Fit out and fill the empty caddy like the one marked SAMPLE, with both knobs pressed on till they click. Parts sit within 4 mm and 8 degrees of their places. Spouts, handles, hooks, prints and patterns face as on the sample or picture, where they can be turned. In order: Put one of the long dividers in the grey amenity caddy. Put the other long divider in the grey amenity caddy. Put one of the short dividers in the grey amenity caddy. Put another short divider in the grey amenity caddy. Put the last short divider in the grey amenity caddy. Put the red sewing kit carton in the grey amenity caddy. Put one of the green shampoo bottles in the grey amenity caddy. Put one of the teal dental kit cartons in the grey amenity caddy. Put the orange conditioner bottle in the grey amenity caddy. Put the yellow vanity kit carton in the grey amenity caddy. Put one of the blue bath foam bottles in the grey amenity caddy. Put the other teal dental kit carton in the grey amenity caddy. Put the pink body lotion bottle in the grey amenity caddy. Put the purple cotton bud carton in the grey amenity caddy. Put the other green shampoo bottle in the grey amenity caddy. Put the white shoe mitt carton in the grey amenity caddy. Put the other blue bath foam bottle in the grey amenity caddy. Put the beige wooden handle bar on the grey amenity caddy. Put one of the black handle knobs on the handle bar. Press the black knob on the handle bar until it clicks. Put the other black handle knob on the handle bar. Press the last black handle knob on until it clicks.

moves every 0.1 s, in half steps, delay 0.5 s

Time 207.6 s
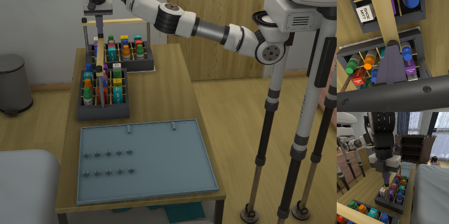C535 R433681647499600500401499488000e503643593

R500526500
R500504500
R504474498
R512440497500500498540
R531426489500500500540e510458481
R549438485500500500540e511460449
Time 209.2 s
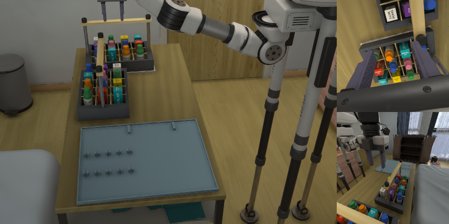C535 R449666642499600499401499488062e506632578

hold
hold
hold
hold
hold
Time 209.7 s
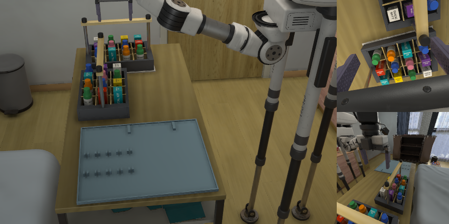C535 R450666642500600499401500488110e507632577

hold
hold
hold
hold
hold
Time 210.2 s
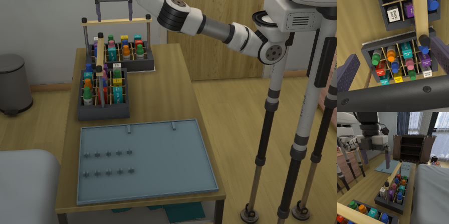C535 R450666642500600499401500488110e507632577

hold
hold
hold
hold
hold
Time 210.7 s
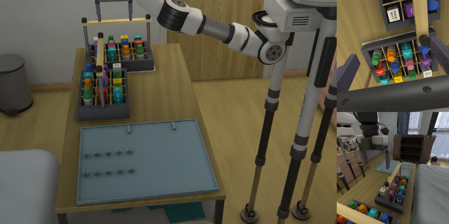C535 R450666642500600499401500488110e507632577

done
